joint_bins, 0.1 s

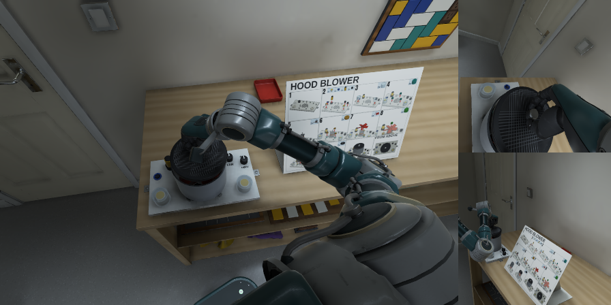R joints 18 46 -23 132 41 -81 23, 452 -135 1048, 4 3 -100, 91 40 5, 16, tips 15 32 124, 23 63 125, 7 62 125, -10 43 56, -22 42 51. Torso joints 828. Base. Head -30 55. Camera 115 -40 1538, 49 -28 -83, -49 -87 0

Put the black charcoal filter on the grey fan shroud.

128 128 128 128 127 128 128 3 128 128 128 128 128 128 128 128 128 128 128 128 128 128 128 128 128 128 128 128 128
